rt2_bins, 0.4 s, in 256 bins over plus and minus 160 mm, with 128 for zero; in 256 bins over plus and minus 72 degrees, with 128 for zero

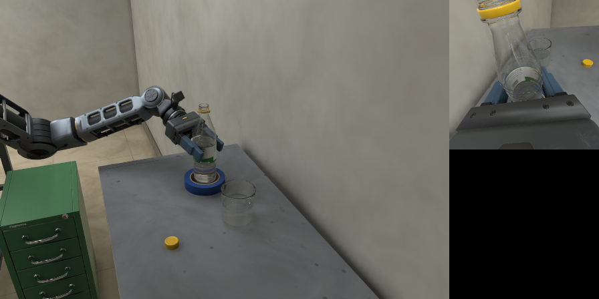R 683 -457 114, -31 -88 -35, -94 33 -1, 63. Camera -74 -826 560, 81 35 -47, 40 -92 1

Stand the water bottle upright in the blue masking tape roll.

0 128 128 114 128 128 128 95
